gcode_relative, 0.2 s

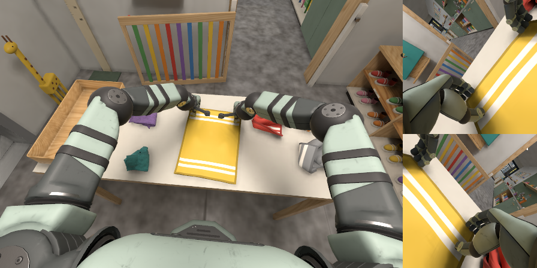R 640 -105 23, 3 1 -100, 100 -5 3, 36, tips 13 15 104, 17 64 106, 3 64 105, -10 64 102. L 659 78 25, 3 0 -100, -99 13 -3, 36, tips 13 -15 104, 18 -63 105, 3 -64 105, -10 -64 102. Base. Head 5 58. Camera 124 6 687, 52 5 -85, 9 -100 0

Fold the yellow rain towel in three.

T1 G91 G1 X0.0 Y-0.2 Z-1.8 A0.0 B0.0 C0.0 S36.7
T2 G91 G1 X0.5 Y-0.2 Z-1.9 A0.0 B0.0 C0.0 S36.3
